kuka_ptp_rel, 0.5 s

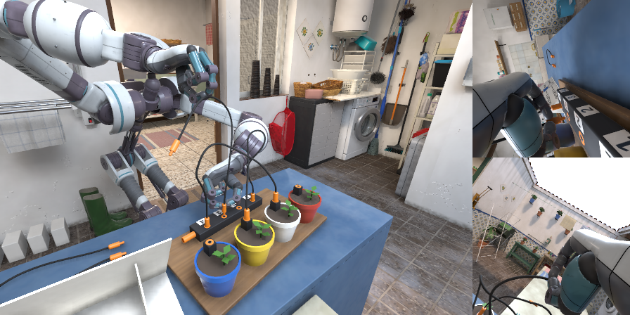R joints 23 132 22 118 41 -40 98, 806 -328 375, 64 -6 -77, 76 -7 64, 0, tips 23 48 135, 28 65 136, 9 55 79. L joints 112 13 -77 79 112 -30 -112, 841 -321 79, 66 -64 -41, 68 73 -5, 0, tips 25 -43 133, 27 -68 135, 9 -56 79. Torso joints 283. Base. Camera 1166 -745 455, -51 76 -39, 83 56 0

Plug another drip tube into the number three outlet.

R: PTP_REL {A1 -0.05, A2 0.02, A3 0.02, A4 -0.03, A5 -0.01, A6 0.01, A7 0.01}
L: PTP_REL {A1 -1.02, A2 -0.01, A3 0.37, A4 -0.09, A5 -0.43, A6 -0.02, A7 -1.41}
L: GRIP(0.2)
